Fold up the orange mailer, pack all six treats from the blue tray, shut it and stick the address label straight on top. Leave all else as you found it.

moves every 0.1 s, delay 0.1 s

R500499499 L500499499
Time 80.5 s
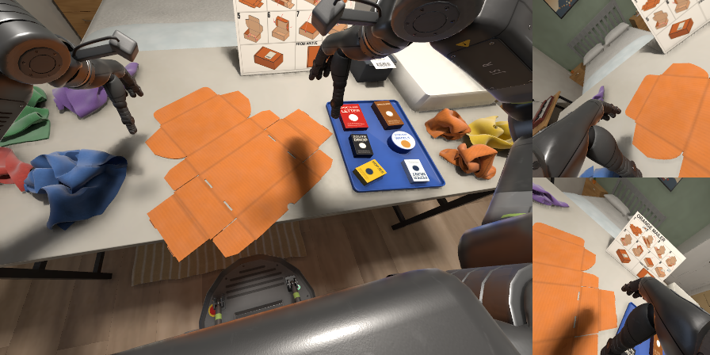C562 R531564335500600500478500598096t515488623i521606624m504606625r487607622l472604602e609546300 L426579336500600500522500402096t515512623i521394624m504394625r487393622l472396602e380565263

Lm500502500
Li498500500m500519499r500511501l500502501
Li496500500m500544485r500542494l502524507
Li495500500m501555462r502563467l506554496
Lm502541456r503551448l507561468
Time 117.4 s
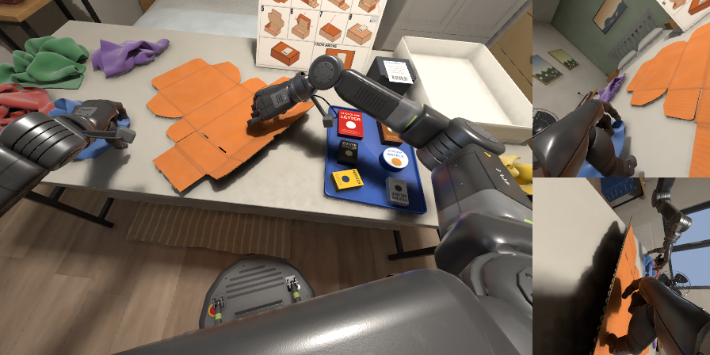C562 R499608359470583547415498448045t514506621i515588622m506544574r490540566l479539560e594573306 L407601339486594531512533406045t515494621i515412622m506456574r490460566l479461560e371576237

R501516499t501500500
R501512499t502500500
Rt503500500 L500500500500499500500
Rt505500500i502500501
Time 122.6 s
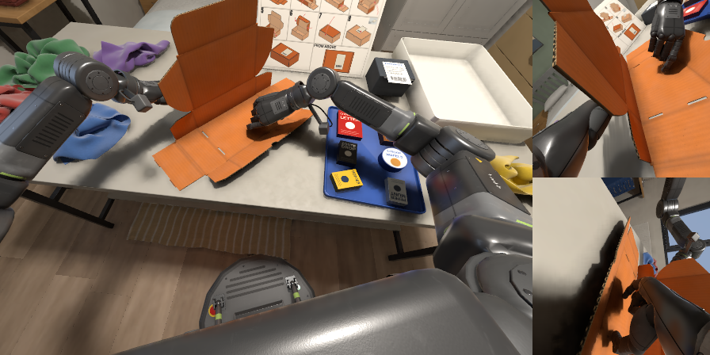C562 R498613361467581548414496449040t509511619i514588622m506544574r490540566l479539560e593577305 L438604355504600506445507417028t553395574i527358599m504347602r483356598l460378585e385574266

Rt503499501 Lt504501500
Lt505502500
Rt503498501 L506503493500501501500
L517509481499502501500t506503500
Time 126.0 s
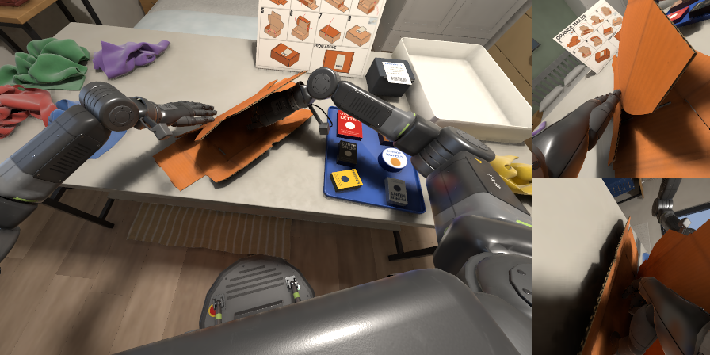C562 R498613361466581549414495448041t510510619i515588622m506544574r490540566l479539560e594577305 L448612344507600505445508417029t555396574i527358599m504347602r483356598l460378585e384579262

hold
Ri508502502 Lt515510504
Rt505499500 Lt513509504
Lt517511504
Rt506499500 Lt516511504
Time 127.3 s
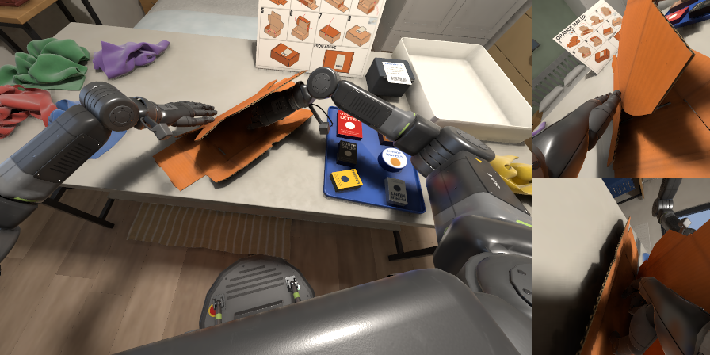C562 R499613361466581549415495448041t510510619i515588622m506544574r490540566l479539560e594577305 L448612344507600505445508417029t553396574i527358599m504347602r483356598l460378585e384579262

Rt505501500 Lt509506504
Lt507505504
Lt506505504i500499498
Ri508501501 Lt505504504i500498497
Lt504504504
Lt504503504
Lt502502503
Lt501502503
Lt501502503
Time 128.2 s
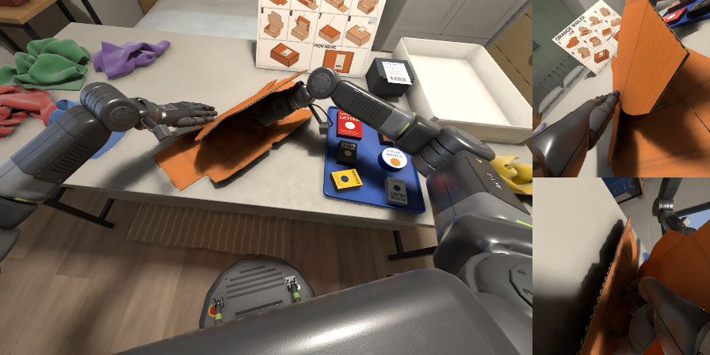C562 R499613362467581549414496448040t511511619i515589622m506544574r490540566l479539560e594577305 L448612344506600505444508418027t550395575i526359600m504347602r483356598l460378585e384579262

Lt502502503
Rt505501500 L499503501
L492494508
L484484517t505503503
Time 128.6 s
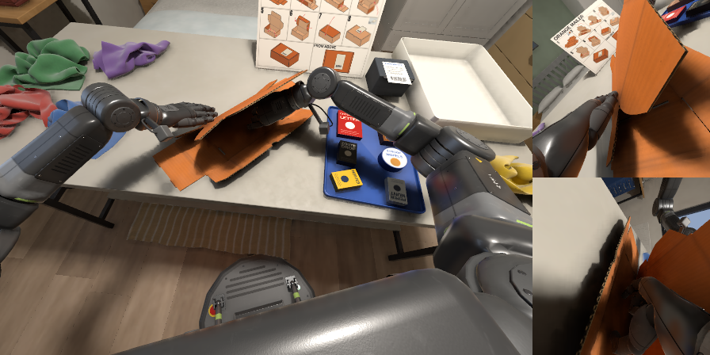C562 R499613362467581549414496448040t511511619i515589622m506544574r490540566l479539560e593577305 L448612344505600505444507418026t547394575i526358600m504347602r483356598l460378585e384579262

Ri508500501 L478480523500500502500t505503502
Ri507499501 L477482525501499501500e501486510
L478490524501498500500
L479495523502498499500t501500499
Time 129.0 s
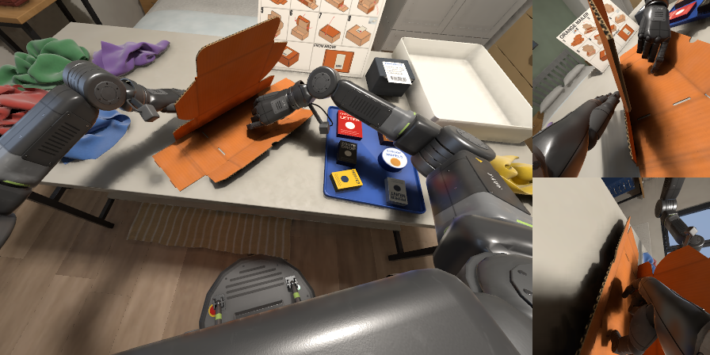C562 R499613361467581549414496449040t511512619i515589622m506544574r490540566l479539560e593577305 L442607350504600504443506418029t552397577i526358600m504347602r483356598l460378585e385575265

L480499520503498499500t503499497
Ri507498502 L481502516503497499500
L480504508
L478504500501499499500
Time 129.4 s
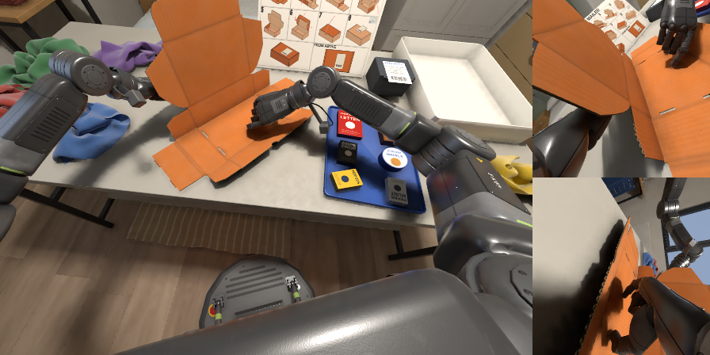C562 R499613361467581549414496449040t511511619i515589622m506544574r490540566l479539560e594576305 L433605360505600508446509416029t555396575i526358599m504347602r483356598l460378585e386573267

Rt505500500 L475503492
Rt504500500 L474503487
L471501481
L469499475
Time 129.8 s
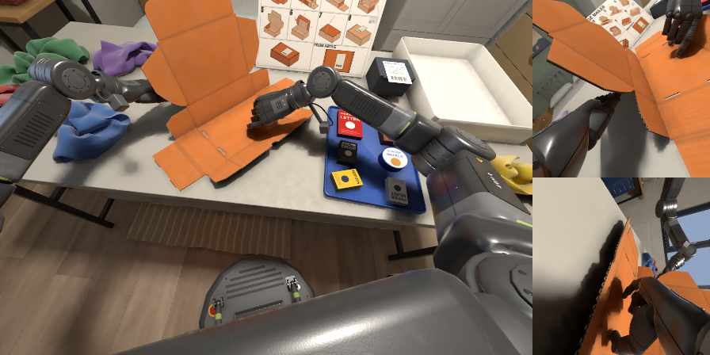C562 R499613361467581548415496448040t511511619i515588622m506544574r490540566l479539560e594576305 L423607358506599509447510416029t556396575i526358599m504347602r483356598l460378585e382574262

Ri506498501 L466498471500499500500
Rt504500501 L463496469500498500500e478491464
L459494467500497500500
L463491465499497500500
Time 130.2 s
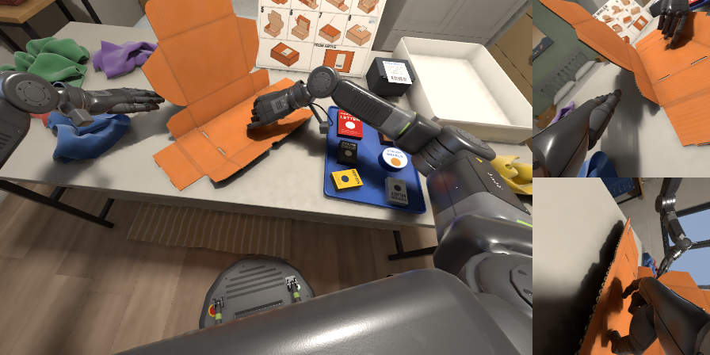C562 R499613361467581548414496448040t511511619i515588622m506544574r490540566l479539560e594576305 L409606347505599509448511415029t556396575i526358599m504347602r483356598l460378585e374573249

Rt503500500 L490483467498497503500
Rt503499500 L521475472498497506500
Ri506499501 L540469475498497508500
L543468475498496508500
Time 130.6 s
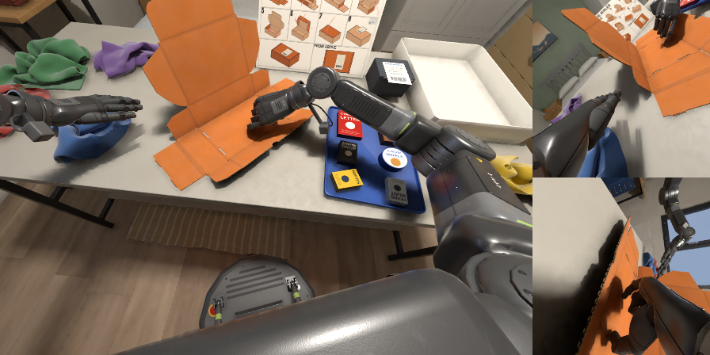C562 R499613361467581549414496449040t511510619i515587622m506544574r490540566l479539560e594576306 L404600334501600509452508413029t556396575i526358599m504347602r483356598l460378585e368567237

Rt503500500 L543468474498496508500
L540470476498496507500
Rt502501500 L526481485
L510493495
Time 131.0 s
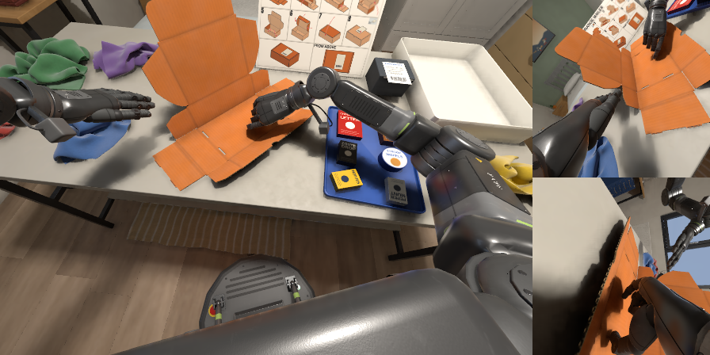C562 R498613361467581549414496449040t511510619i515588622m506544574r490540566l479539560e594577306 L420587323490599507456501410029t556396575i526358599m504347602r483356598l460378585e368563241

hold
Ri507499501
hold
hold
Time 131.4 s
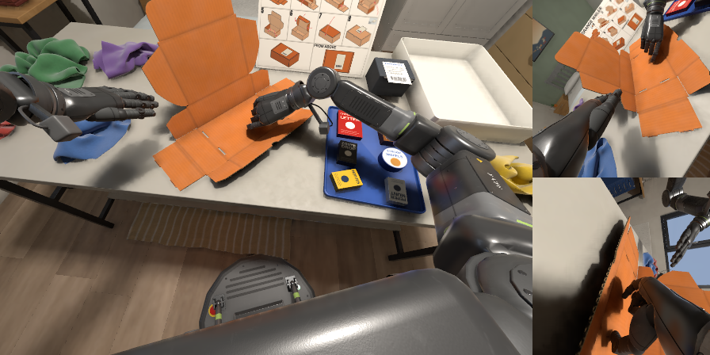C562 R499613361467581549414496449040t510511619i515588622m506544574r490540566l479539560e594577305 L423585322489599506457500410029t556396575i526358599m504347602r483356598l460378585e368562243

hold
L501500502
hold
hold
Rt503500500
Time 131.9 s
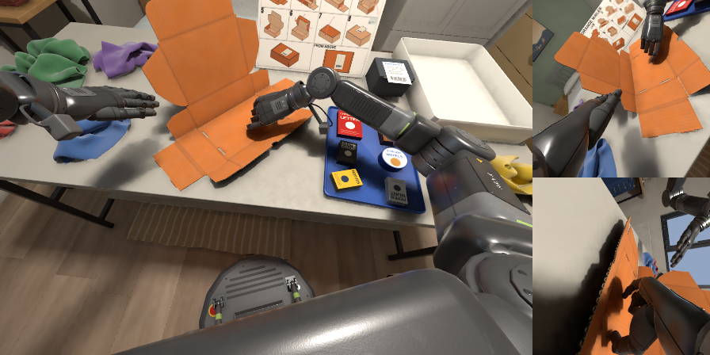C562 R499613361467581549414496449040t510511619i515588622m506544574r490540566l479539560e594577305 L423585322489599506457500410029t556396575i526358599m504347602r483356598l460378585e368563243

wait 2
Ri507498502 Lt503502501i500499499m500501501
Lt518519511i496507507m499519514r500508508l500501502
Lt521547529i492521517m499571521r502547523l502520515
Rt504500500 Lt500575543i491527519m501601489r505590505l511562514
Lt457589539i493526515m503582459r507589465l518579484
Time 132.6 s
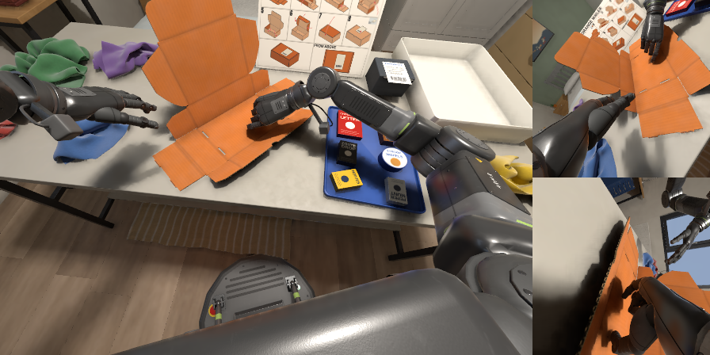C562 R499613361467581548414496449040t510511619i515588622m506544574r490540566l479539560e594577305 L423585322489599506457500410027t576426594i520372612m503396625r484386617l461390596e368563243

Lt445571522i496517509m502538457r506553447l514557460
Lm501508479r503515462l511521465
Ri507499501 Lt483519497i500504502m500502493l505502485
Rt503501501 Lt489507498m500500495l502500494
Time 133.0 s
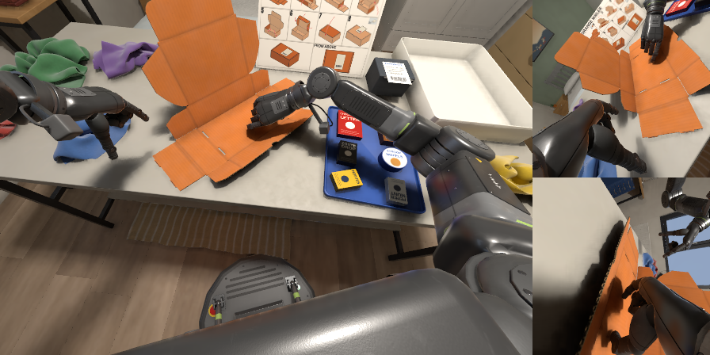C562 R499613361467581548414496448040t510511619i515588622m506544574r490540566l479539560e594577305 L423585322489599506457500410067t523507625i515393623m506457579r490460568l478461564e368563243

Ll501499496
hold
R501508496t505500496i502494492 L511503503500501501500t499495501i500505502
R501492496t506507487i502489485 L531507507500501502500t500489501i500511502
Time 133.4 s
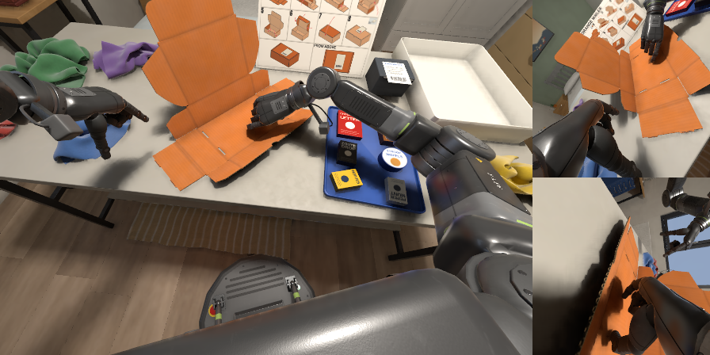C562 R499613361467581549414496449040t510511620i515588622m506544574r490540566l479539560e594576305 L423585322489599506457500410071t515512623i515394624m506456575r491460566l479461560e368563243

R502476497498500497500t506508494i501490497e501484506 L548509510501502502500t500487501i500511501e519508539
R503463499498502500500t502511497i500489500m500500497r500500497l500500498 L555509510501502503500t500489498i500512497e524507543
R505470496495505501500t501515496i501484496l501500497 L552509514501503502500t500494499i500504500
R507482494492510503500t500496495i500502492m500500501r500500501l500500501 L546509524501504501500t500485500i500514501m500500498r499499498l500500498
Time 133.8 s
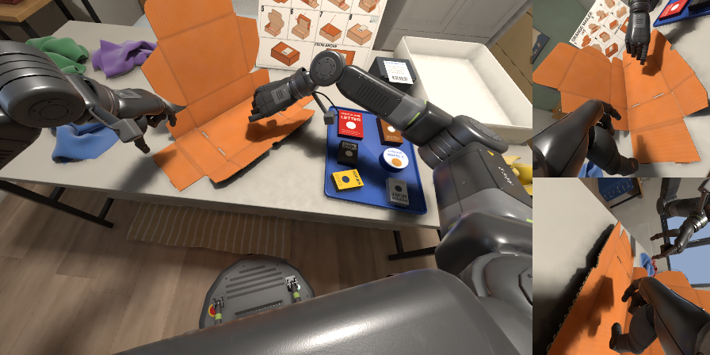C562 R499603359470583546413496450022t516522612i516574615m506544573r490540565l478539558e595571306 L442589325485599506454499411048t515496624i515410624m506456575r491460566l479461560e375565255

R509491494489514504500t500492496i499508494r500500502l500500502 L540511534501504501500t500499499i500502498m500500499r499500500l500501500
R510494494488515504500t499490500i499507498m500500502l500500502 L537512537501504501500t500496500i500505500l500501500
R509494493487515504500t500497499i500502499 L534516537501504501500t500491500i500509499m500500498r500500498l500500498
R509494493487514505500 L530522536t500504499i500497498m500500501r500499500l500499500
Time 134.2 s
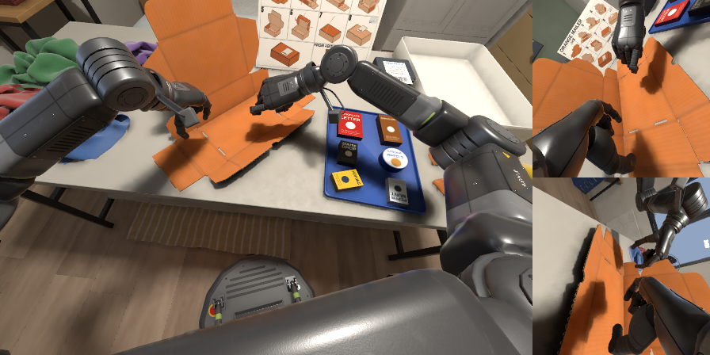C562 R503600357474589538406485469028t516517607i516576607m506544574r490540566l478539560e599569304 L458594339484598508449499414039t515490623i515416624m506456573r490460566l479461560e389569272

R509494493488514505500 L527527536502501501500t500503499i500496499
R510494493488515505500 L526529536502500501500t500499500i501500500m500500499r500499500l500500499
R510494493488515504500 L519528527502500501500t500504499i500496499m500500501r500500501l500501501
R509494493488515504500 L509526513t502505498m500500501e512509504
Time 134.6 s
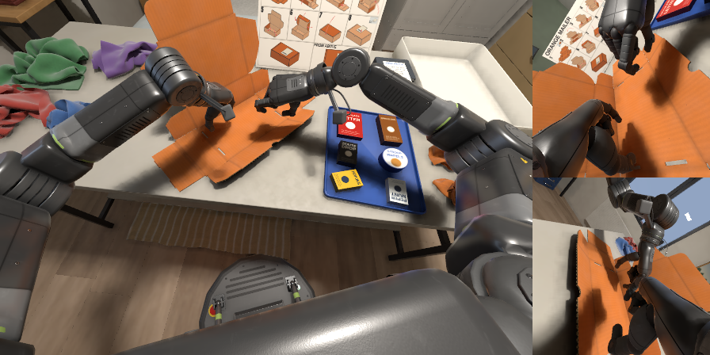C562 R507598354474593527403475493028t516517606i516577607m506544574r490540566l479539560e604568300 L470604354483598509448499415037t515489623i516417624m506456573r490459565l478461558e403572281

R508494493488514504500 L500525502
R509494493488515505500 L497525499t500502499
R509494493488515505500 L498520499
R509496493488515505500e512492490 L498518499t503500500
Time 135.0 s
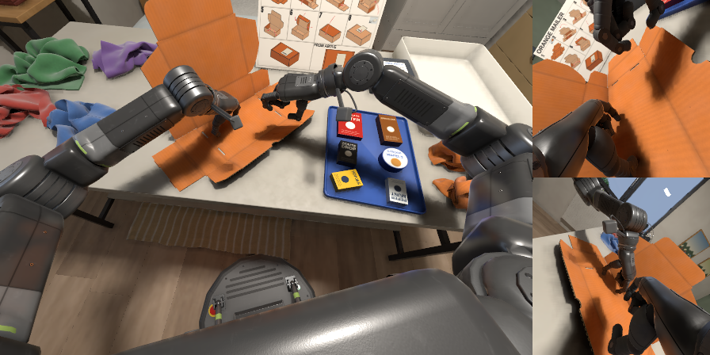C562 R510596352473595518406470514028t516517606i516577607m506544574r490540566l479539560e609566297 L471612357483598511448500415046t517495621i515412622m506456575r490460566l478461560e406576282

R507501492491516504500 Lt502499500
R505506489496518502500 Lt501499500
R502510485500519502500 Lt499498501
R501511483502519502500 Lt498498500
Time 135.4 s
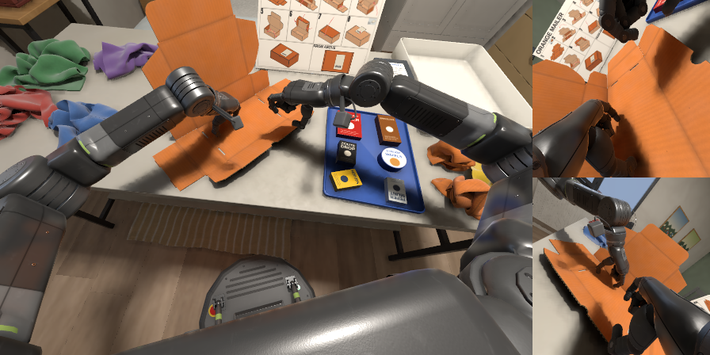C562 R514597348472595515415468542028t516517606i516577607m506544574r490540566l479539560e614564293 L471612358483598511448500415046t515496621i514413621m506456575r490460566l478461560e406576283

R500511483502519503500 Lt498498500
R500510484501520503500 Lt498497500i502499501
R499513488501518503500
R499520493502513502500 Lt499496499
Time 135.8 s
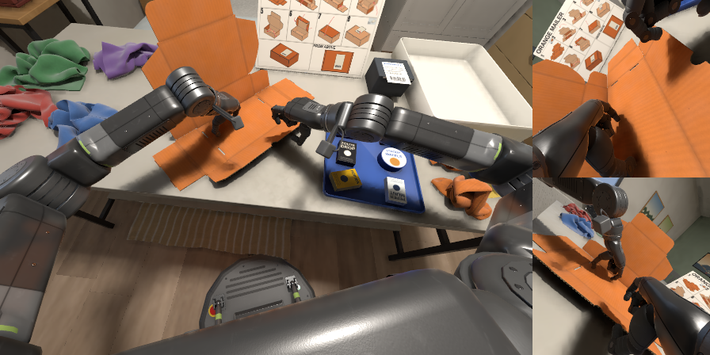C562 R514601341473593524431464562028t516517606i516577607m506544574r490540566l479539560e618566287 L471612358483598511448500414046t514495621i514412622m506456575r490460566l478461560e406576283

R496525500503507503500 L496517500t499496499i503499501
R493525507504503504500 Lt498495499
R488519513506501505500 Li504499501
R484509518507500507500 Lt498494499
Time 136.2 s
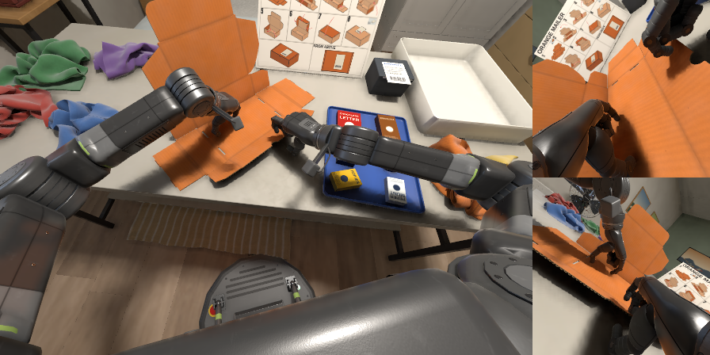C562 R513610341471590531439457567028t516517606i516577607m506544574r490540566l479539560e617574284 L471612357483598511448501414045t514494620i514411622m506456575r490460566l478461560e406577283

R485502517507500506500 Lt499493499
R492500510 Li503500502
R497500504 Lt500495499i503499502
hold
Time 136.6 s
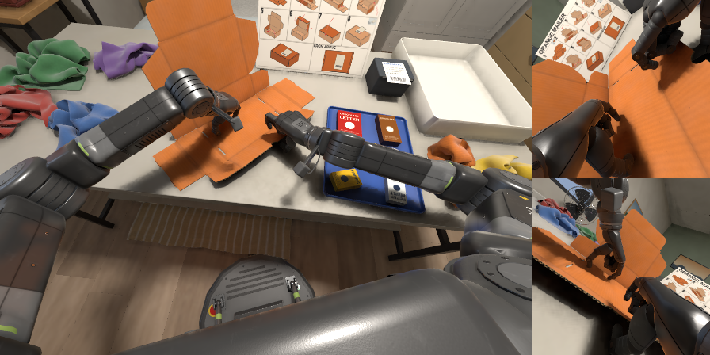C562 R508611346465586538442449563028t516517606i516577607m506544574r490540566l479539560e613581285 L471612358483598512448502414040t512489620i515413622m506456575r490460566l478461560e406577283

hold
hold
Rt500501500 Lt500501500i503497501
R499501502
R498502503 Lt500502501
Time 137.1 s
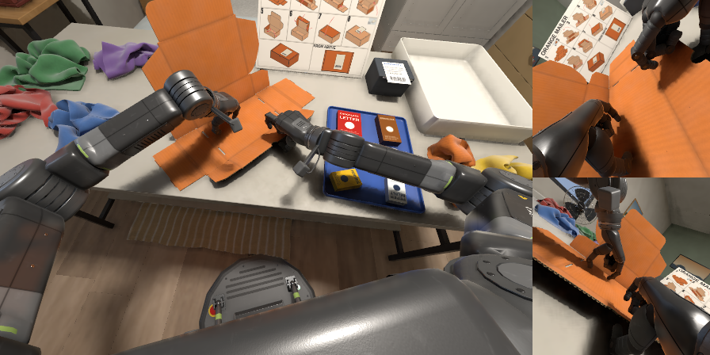C562 R508611346465586538442449563028t516518606i516577607m506544574r490540566l479539560e613581285 L471612358484598514448504415037t512487619i515413622m506456575r490460566l478461560e405577282

Li503496501
Lt500502501
L497516499496500502500t500503501
Rt500499500 Li503495501
Lt500504501
R498495503503500503500
